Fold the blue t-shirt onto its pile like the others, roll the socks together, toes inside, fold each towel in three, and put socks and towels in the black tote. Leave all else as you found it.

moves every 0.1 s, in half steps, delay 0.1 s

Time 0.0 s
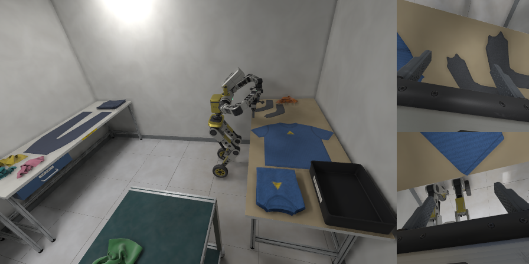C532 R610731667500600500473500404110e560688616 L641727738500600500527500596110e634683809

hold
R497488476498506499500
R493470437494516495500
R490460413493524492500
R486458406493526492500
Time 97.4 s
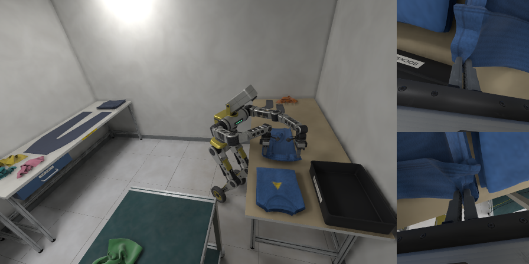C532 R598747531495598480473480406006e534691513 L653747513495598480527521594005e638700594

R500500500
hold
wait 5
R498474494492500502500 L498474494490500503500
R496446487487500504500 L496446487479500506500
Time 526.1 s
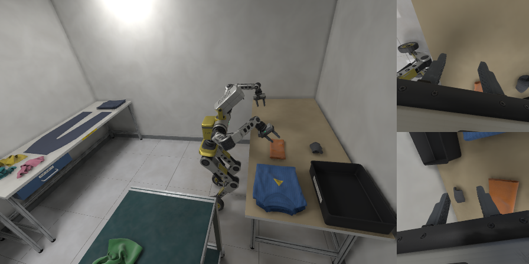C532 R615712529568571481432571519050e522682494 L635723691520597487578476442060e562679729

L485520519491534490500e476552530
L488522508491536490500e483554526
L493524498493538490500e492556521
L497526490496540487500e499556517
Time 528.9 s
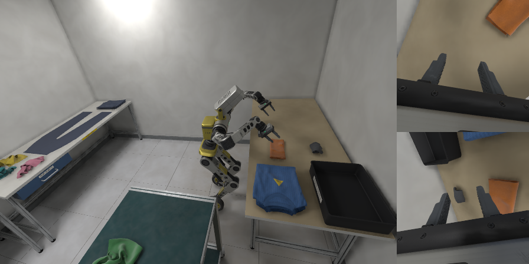C532 R615712529568571481432571519050e522682495 L646719642557578473418556488060e588697722

L503480491522516483500e499470490
L501482491518514484500e499476490
L500482494517512486500e498478492
L501486496515510487500e498480492
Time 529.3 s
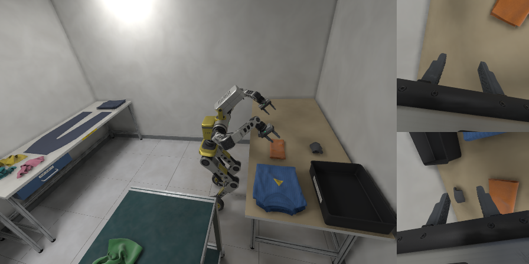C532 R615712529568571481432571519050e522681495 L646715640564574478426566507060e589691719

L501488496514508490500e496480495
L501490498510506493500e497486497
L502492499507504496500e499490496
L502496499503502497500
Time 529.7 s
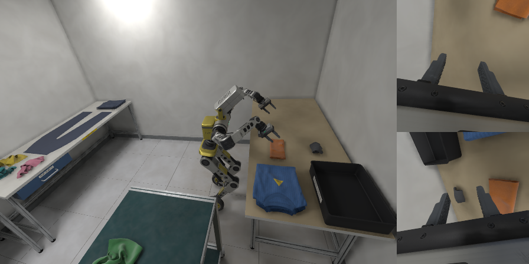C532 R615712529568571481432571519050e522681495 L647713639567571481431570518060e588687718

hold
hold
L498500501500500500500
hold
L500500500
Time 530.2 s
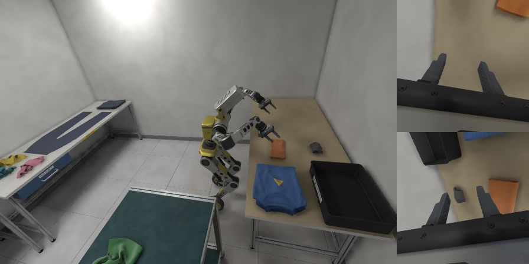C532 R615712529568571481432571519050e522681495 L647712639568571481432571519060e588686718

hold
B500500499
B500500495
B500500489
B500500481
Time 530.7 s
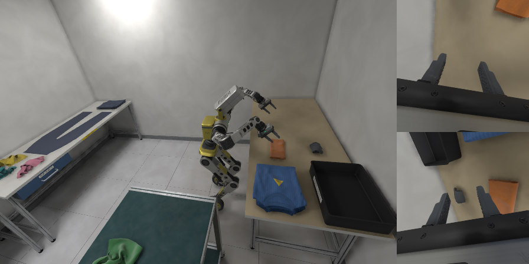C532 R615712528568571480432571520050e521681494 L647712638568571480432571520060e588686717

B500500474
R499500498 B500500467
L499500498 B500500460
B500500453
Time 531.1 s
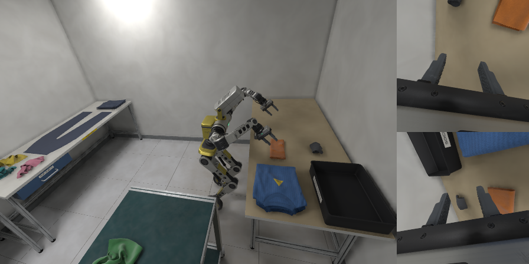C532 R607712519566571475434571525050e512681494 L648712627566571474434571525060e596686711

B500500448
R498500499 B500500442
B500500437
L499500498 B500500432
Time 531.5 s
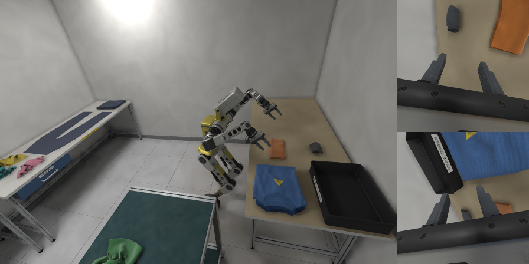C532 R589712505561571464439571536050e493682496 L648712604561571464439571536060e609686697

B500500428
B500500425
B500500422
B500500419
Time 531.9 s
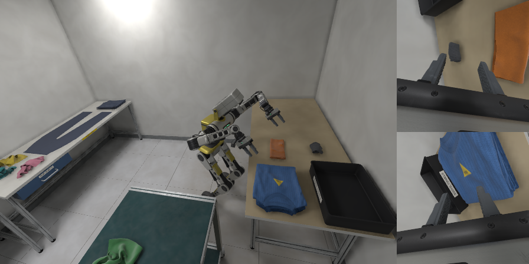C532 R563712491552571452448571548050e467682503 L642712575552571452448571548060e624686675

B500500417
L500500500500502500500 B500500416
B500500415
L500498500 B500500415
